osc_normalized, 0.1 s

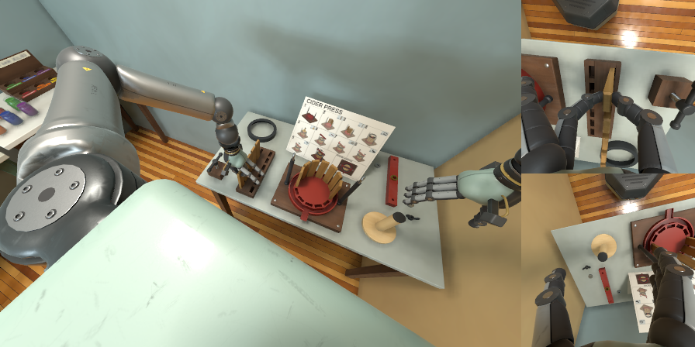R 497 -274 370, -1 0 -100, 0 100 0, 126, tips 0 -75 145, 23 74 147, 0 74 147, -23 74 147. L 414 331 150, 1 -9 -100, -13 99 -9, 6, tips 0 12 145, 23 -101 131, 0 -12 147, -23 -102 130. Base. Camera 114 37 795, 45 28 -85, 52 -85 0

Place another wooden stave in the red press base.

[0.000, 0.000, 0.000, 0.000, 0.000, 0.000, -1.00, 0.000, 0.000, 0.000, 0.000, 0.000, 0.000, 0.000, 0.000, 0.000, 0.000, 0.000, 0.000, -0.002, -0.008, 0.093, -0.001, 0.003, 0.014, 1.00, 0.000, 0.000, 0.000, 0.000, 0.009, 0.007, 0.000, 0.000, 0.007, 0.000, 0.006, 0.006, 0.000, 0.000, 0.000]
